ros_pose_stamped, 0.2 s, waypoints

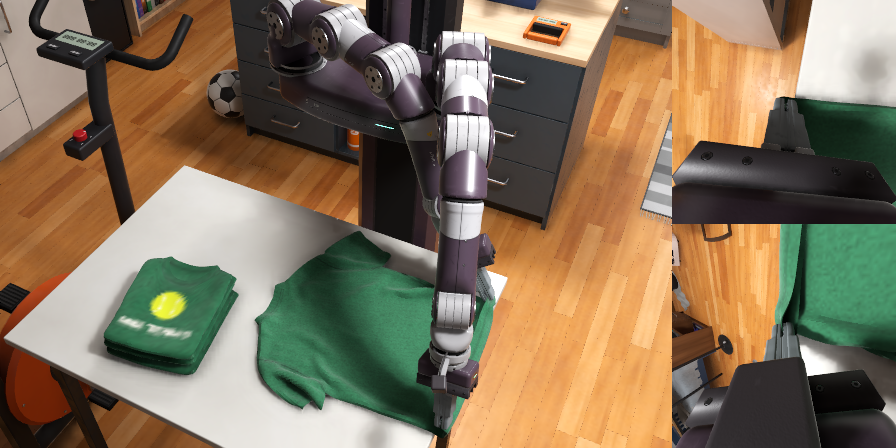R 284 375 833, 8 54 -83, 30 -81 -50, 2. L 600 405 835, 32 14 -94, 0 -99 -15, 3. Base. Camera 1300 578 1984, -63 -35 -69, -47 88 -1
right_pose: {position: {x: 0.2842, y: 0.3751, z: 0.8327}, orientation: {x: -0.948, y: -0.136, z: -0.081, w: 0.276}}
right_gripper: {position: 0.0019}
left_pose: {position: {x: 0.6003, y: 0.4054, z: 0.8348}, orientation: {x: -0.984, y: 0.015, z: -0.163, w: 0.073}}
left_gripper: {position: 0.0026}
base: {forward: 0.0000, left: 0.0000, turn_left: 0.000}

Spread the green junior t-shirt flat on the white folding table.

right_pose: {position: {x: 0.2847, y: 0.3799, z: 0.8275}, orientation: {x: -0.947, y: -0.132, z: -0.081, w: 0.280}}
right_gripper: {position: 0.0000}
left_pose: {position: {x: 0.6006, y: 0.4095, z: 0.8292}, orientation: {x: -0.985, y: 0.014, z: -0.155, w: 0.073}}
left_gripper: {position: 0.0014}
base: {forward: 0.0000, left: -0.0001, turn_left: 0.000}
